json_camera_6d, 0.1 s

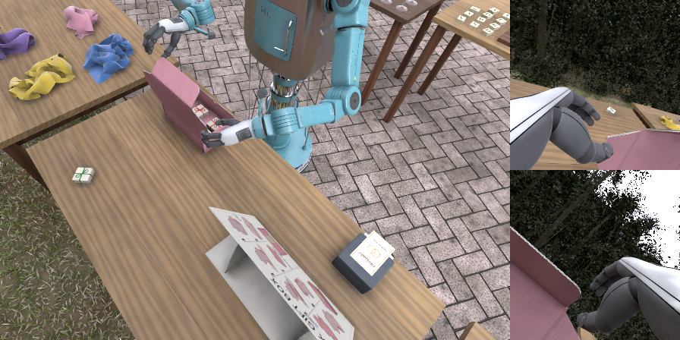R -323 -385 969, -55 79 26, -45 -2 -89, 44, tips 15 18 125, 21 77 125, 4 76 125. L -128 -124 883, -72 -23 65, 62 -64 46, 44, tips 15 -17 124, 21 -76 125, 4 -76 125. Base. Camera 1669, 4 -55 -83
{"right": {"position": [-0.323, -0.385, 0.969], "rotation": [0.703, 0.607, -0.371, -0.453, -0.020, -0.891], "gripper": 0.044, "thumb": [0.015, 0.018, 0.125], "index": [0.021, 0.077, 0.125], "middle": [0.004, 0.076, 0.125]}, "left": {"position": [-0.128, -0.124, 0.883], "rotation": [-0.308, -0.731, -0.609, 0.617, -0.641, 0.457], "gripper": 0.044, "thumb": [0.015, -0.017, 0.124], "index": [0.021, -0.076, 0.125], "middle": [0.004, -0.076, 0.125]}, "base": [0.000, 0.000, 0.000]}

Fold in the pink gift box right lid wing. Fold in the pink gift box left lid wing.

{"right": {"position": [-0.345, -0.397, 0.983], "rotation": [0.718, 0.551, -0.426, -0.517, 0.012, -0.856], "gripper": 0.044, "thumb": [0.015, 0.017, 0.124], "index": [0.021, 0.077, 0.125], "middle": [0.004, 0.075, 0.125]}, "left": {"position": [-0.128, -0.123, 0.883], "rotation": [-0.309, -0.731, -0.609, 0.617, -0.641, 0.457], "gripper": 0.044, "thumb": [0.015, -0.017, 0.124], "index": [0.022, -0.076, 0.125], "middle": [0.004, -0.076, 0.125]}, "base": [0.000, 0.000, 0.000]}
